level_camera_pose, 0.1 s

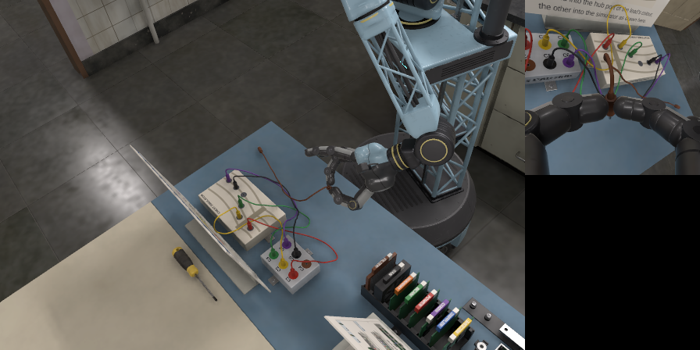R 44 946 728, -82 56 8, -23 -46 86, 4, tips 0 -16 158, 30 94 176, 0 11 161, -30 94 176. Base. Camera 1157, -10 77 63, 99 13 0
R511737432418556508477454586004t500500500i500500500m500500500r500500500 B500500500

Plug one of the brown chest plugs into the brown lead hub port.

R504743422418557499474464590000t500513492m500480487
